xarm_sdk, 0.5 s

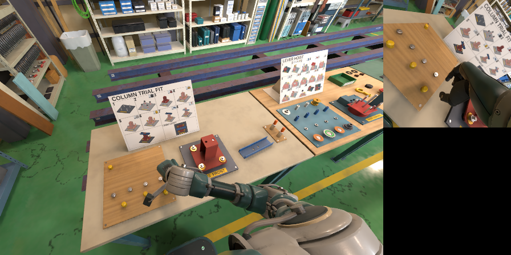R 387 -19 941, 2 -6 -100, 96 30 0, 20, tips 15 23 124, 15 71 125, 7 44 74, -10 40 66, -22 39 60. Base. Head -20 49. Camera 125 -30 1558, 61 -22 -76, -34 -94 0
arm.set_servo_cartesian([387.5, -18.6, 940.5, 179.9, 3.3, 107.2])
arm.set_gripper_position(175)
arm.move_thumb(15.3, 22.6, 123.9)
arm.move_index(15.2, 71.0, 125.0)
arm.move_middle(6.6, 43.9, 73.7)
arm.move_ring(-10.1, 40.5, 66.2)
arm.move_little(-21.6, 38.6, 59.7)
base.move(0.0, 0.0, 0.0)
head.move(-20.0, 49.2)

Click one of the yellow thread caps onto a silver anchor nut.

arm.set_servo_cartesian([359.7, 9.0, 918.7, 180.0, -0.1, 115.2])
arm.set_gripper_position(178)
arm.move_thumb(15.3, 22.0, 123.9)
arm.move_index(14.9, 71.6, 125.0)
arm.move_middle(6.5, 43.9, 73.8)
arm.move_ring(-10.1, 40.5, 66.3)
arm.move_little(-21.4, 38.6, 59.8)
base.move(-0.1, 0.0, 0.0)
